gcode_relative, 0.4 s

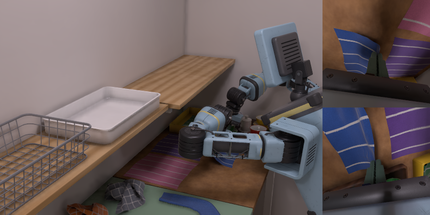R 517 -67 59, 19 8 -98, 95 24 20, 2. L 462 116 59, 27 -21 -94, 94 26 21, 2. Base. Camera -436 1552 842, 61 -72 -33, -76 -65 0

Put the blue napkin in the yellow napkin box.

T1 G91 G1 X7.4 Y2.4 Z34.1 A3.0 B-13.8 C-1.5 S2.9
T2 G91 G1 X8.3 Y3.0 Z33.3 A2.5 B-13.9 C-4.4 S3.0
